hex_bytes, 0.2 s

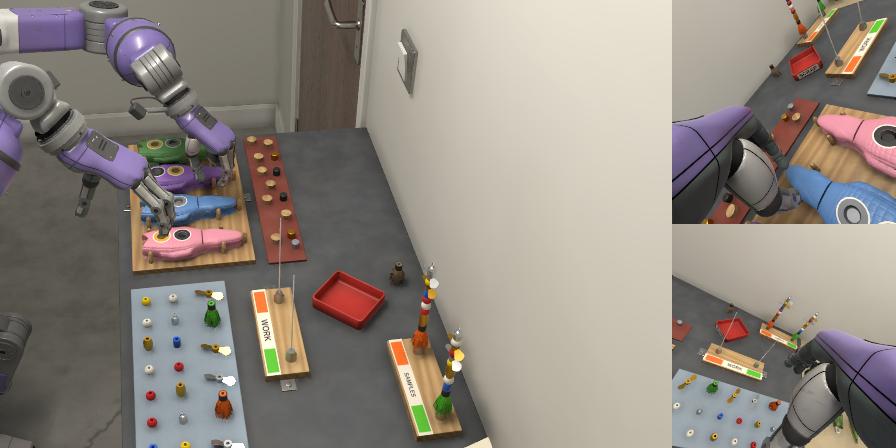R -245 786 929, 0 100 0, 100 0 -7, 96, tips 15 -12 123, 21 106 124, 4 106 125, -13 107 122. L -174 1003 1296, -1 100 0, -95 -1 32, 13, tips 14 -26 124, 15 -67 126, 6 -43 74, -10 -40 66. Base. Camera 1088, 4 65 76, 100 -6 0

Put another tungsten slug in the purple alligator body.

8008008008008008000008008008008008008008008008008008008006775D885C800800800DB1800800800800800800800800800800800800800800800
